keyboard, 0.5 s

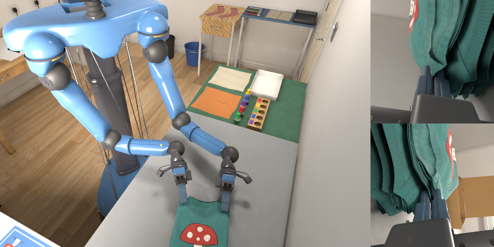R -1 880 496, 15 31 -94, -5 -95 -32, 6. L 158 881 463, -18 33 -93, 6 95 32, 6. Base. Camera 958, 0 68 73, 100 -1 0

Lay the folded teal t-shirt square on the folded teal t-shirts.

R> f4 w4 k1 x6 L> f3 w5 k1 x6
